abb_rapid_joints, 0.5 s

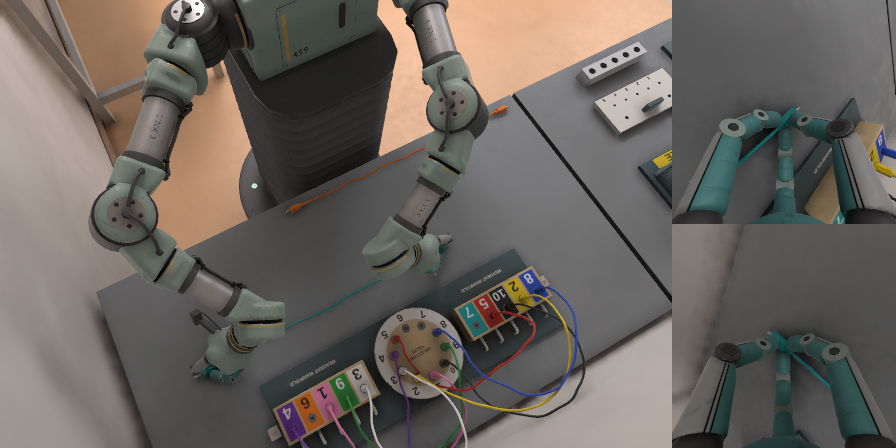R joints 92 45 -122 82 98 -103 -12, 535 -489 836, 0 -61 -79, 1 79 -61, 12, tips 0 -16 146, 12 6 146, -12 5 146. L joints 88 -11 -121 55 131 -122 17, 541 55 836, 1 62 -78, 1 78 62, 12, tips 0 15 146, 13 -5 145, -12 -5 145. Torso joints 343. Base. Camera 716 -299 1868, -30 17 -94, 48 88 0
T_ROB_R: MoveAbsJ [91.9,45.3,-121.6,82.4,97.6,-102.8,-12.4], vmax, fine, tool0;
T_ROB_R: g_MoveTo 12.5;
T_ROB_R: Set_thumb [0.0,-15.7,146.2];
T_ROB_R: Set_index [12.5,5.5,145.5];
T_ROB_R: Set_middle [-12.2,5.5,145.7];
T_ROB_L: MoveAbsJ [87.7,-10.8,-121.0,55.2,131.0,-121.6,16.5], vmax, fine, tool0;
T_ROB_L: g_MoveTo 12.3;
T_ROB_L: Set_thumb [0.0,15.3,146.2];
T_ROB_L: Set_index [12.6,-5.1,145.3];
T_ROB_L: Set_middle [-12.5,-5.2,145.4];
Set_torso [343.1];
Set_base [0.0,0.0,0.0];

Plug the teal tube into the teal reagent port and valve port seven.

T_ROB_R: MoveAbsJ [91.5,45.3,-121.6,82.2,97.4,-102.5,-12.7], vmax, fine, tool0;
T_ROB_R: g_MoveTo 20.2;
T_ROB_R: Set_thumb [0.0,-15.3,146.4];
T_ROB_R: Set_index [15.5,11.6,148.0];
T_ROB_R: Set_middle [-15.3,11.8,147.9];
T_ROB_L: MoveAbsJ [87.4,-10.9,-121.1,55.0,130.9,-121.4,16.3], vmax, fine, tool0;
T_ROB_L: g_MoveTo 0.0;
T_ROB_L: Set_thumb [0.0,15.0,146.4];
T_ROB_L: Set_index [-4.8,1.3,135.6];
T_ROB_L: Set_middle [4.4,1.5,135.7];
